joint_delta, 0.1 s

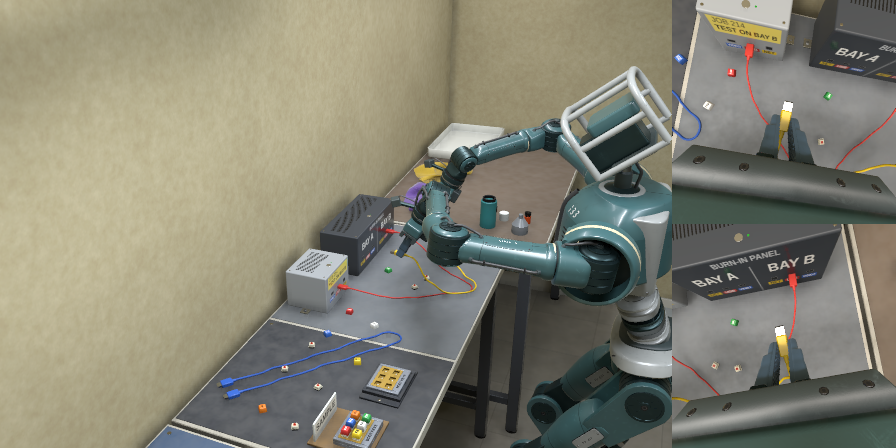R joints 107 50 -109 99 79 -64 49, 570 -245 149, 45 3 -89, 7 -100 0, 13. L joints 96 16 -94 88 70 -78 72, 563 16 148, 45 -2 -89, -4 -100 0, 13. Torso joints 340. Base. Camera -46 1646 1066, 40 -81 -43, -90 -43 -3

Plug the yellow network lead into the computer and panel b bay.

R467428490385519521487487 L470473497385507528435487
